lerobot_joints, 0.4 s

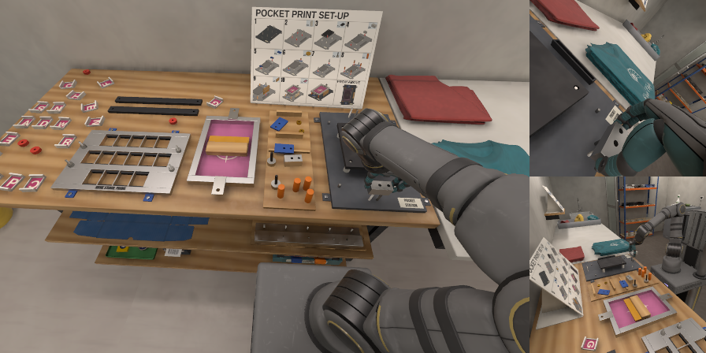R joints -48 -22 -41 130 -52 80 117, 334 -107 79, 2 0 -100, 0 -100 0, 47, tips 12 10 104, 17 69 105, 3 70 105. Torso joints 419. Base. Head 3 54. Camera 12 162 543, 58 3 -81, 5 -100 0
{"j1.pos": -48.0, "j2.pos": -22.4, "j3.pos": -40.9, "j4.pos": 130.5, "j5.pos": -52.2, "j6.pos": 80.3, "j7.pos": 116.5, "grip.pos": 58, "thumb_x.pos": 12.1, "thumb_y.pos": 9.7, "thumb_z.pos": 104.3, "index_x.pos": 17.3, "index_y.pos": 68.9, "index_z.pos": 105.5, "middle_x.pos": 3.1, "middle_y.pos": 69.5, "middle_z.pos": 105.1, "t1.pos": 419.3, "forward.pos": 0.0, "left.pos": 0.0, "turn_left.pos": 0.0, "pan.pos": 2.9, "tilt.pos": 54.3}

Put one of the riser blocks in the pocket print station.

{"j1.pos": -47.9, "j2.pos": -21.3, "j3.pos": -41.4, "j4.pos": 131.9, "j5.pos": -52.5, "j6.pos": 77.9, "j7.pos": 117.7, "grip.pos": 40, "thumb_x.pos": 13.0, "thumb_y.pos": 27.5, "thumb_z.pos": 101.5, "index_x.pos": 17.0, "index_y.pos": 56.7, "index_z.pos": 104.2, "middle_x.pos": 3.5, "middle_y.pos": 63.4, "middle_z.pos": 104.0, "t1.pos": 419.3, "forward.pos": 0.1, "left.pos": 0.0, "turn_left.pos": 0.0, "pan.pos": 2.9, "tilt.pos": 54.2}
